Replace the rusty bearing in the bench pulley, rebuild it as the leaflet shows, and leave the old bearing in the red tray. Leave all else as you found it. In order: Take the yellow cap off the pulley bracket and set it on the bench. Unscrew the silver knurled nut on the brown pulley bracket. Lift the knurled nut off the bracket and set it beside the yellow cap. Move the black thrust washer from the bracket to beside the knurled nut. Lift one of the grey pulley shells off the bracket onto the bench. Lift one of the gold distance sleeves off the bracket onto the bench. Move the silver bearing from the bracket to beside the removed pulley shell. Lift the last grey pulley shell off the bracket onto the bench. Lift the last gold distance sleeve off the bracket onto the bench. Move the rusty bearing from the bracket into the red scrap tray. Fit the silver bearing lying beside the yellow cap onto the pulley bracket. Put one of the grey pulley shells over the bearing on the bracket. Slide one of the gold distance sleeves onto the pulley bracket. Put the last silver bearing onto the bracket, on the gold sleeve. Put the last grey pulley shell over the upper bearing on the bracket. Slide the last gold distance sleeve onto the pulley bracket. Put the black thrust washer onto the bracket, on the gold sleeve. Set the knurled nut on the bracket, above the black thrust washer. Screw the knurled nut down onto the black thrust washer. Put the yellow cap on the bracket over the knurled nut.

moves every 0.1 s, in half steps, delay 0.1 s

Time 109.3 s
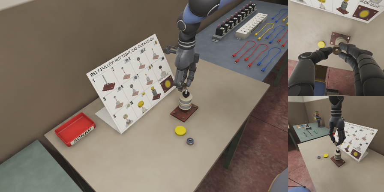C542 R532642412500600500559500581018t500479676i515519678m485519678e632528447

R454522455499586501500e439512501
R459530461499586501500e440520506
R462536464499586501500e443526508
R465542467500588503500e446532511
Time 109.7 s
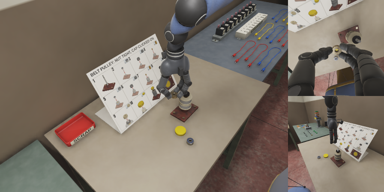C542 R522647403501600500595499531018t500479676i515519678m485519678e618529446

R470548470500588503500e447536510
R476554473499590501500e451540515
R480558478499592501500e454546518
R484564482500590500500e455550519
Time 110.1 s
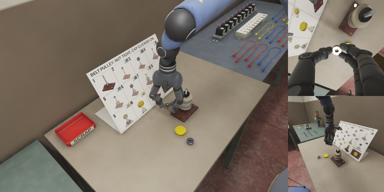C542 R516657398500600500595500468018t500479676i515519678m485519678e606536448

R488570487500588500500e459556521
R492570491500586503500e468556521
R496564493500578503500e476552521
R500552494499568501500e482546519
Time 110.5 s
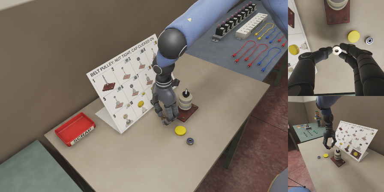C542 R513672395500600500557500418018t500479676i515519678m485519678e597546451

R502538496500554500500e487536515
R501524499500540500500e494526511
R500512497500524500500
R500506497501512501500t500513495i500490496m500489496
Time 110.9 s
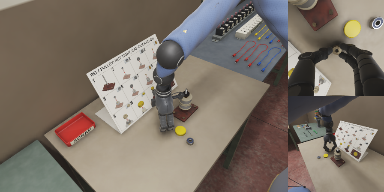C542 R513681395500600500519500402018t500479676i515519678m485519678e593553454

Rt500502499i500498499m500498499
R500500497500500500500t500499500i500501500m500501500
Rt500498500i500502500m500502500
Rt500497500i500503500m500503500
